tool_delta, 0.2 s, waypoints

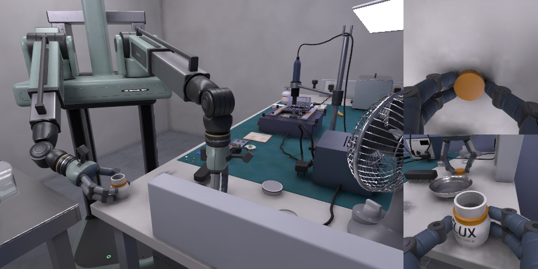R -235 350 594, 91 30 -27, -28 0 -96, 39, tips 0 -29 145, 12 27 146, -12 29 146. L 33 358 552, 0 100 0, -21 0 -98, 34, tips 0 26 146, 12 -26 147, -12 -25 147. Camera 1174, -1 32 95, 100 2 0

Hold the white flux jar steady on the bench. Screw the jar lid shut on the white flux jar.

R500500500500500500485t500536483i500472490m500469489 L500500501500500500481t500465482i500528489m500527489
